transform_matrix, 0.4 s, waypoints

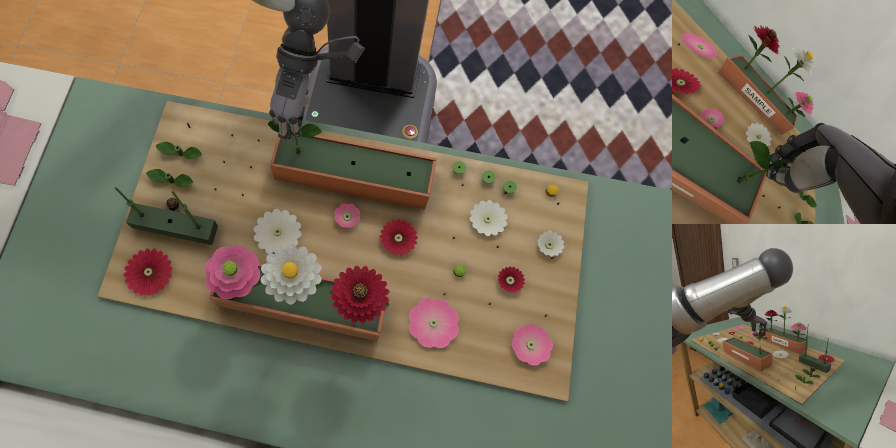R 478 -53 946, 6 -1 -100, 99 -15 6, 4, tips 13 30 105, 20 46 105, 5 49 105, -8 36 48. Base. Camera 936 134 1859, -31 -8 -95, -22 98 -1
matrix: 0.148 0.987 0.057 0.478 0.989 -0.147 -0.010 -0.053 -0.001 0.058 -0.998 0.946; gripper: 0.004; thumb: 0.013 0.030 0.105; index: 0.020 0.046 0.105; middle: 0.005 0.049 0.105; ring: -0.008 0.036 0.048
base: 0.000 0.000 0.000

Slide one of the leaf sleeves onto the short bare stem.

matrix: 0.139 0.989 0.058 0.478 0.990 -0.139 -0.011 -0.053 -0.003 0.059 -0.998 0.900; gripper: 0.000; thumb: 0.014 0.037 0.103; index: 0.020 0.043 0.105; middle: 0.005 0.044 0.103; ring: -0.008 0.035 0.049
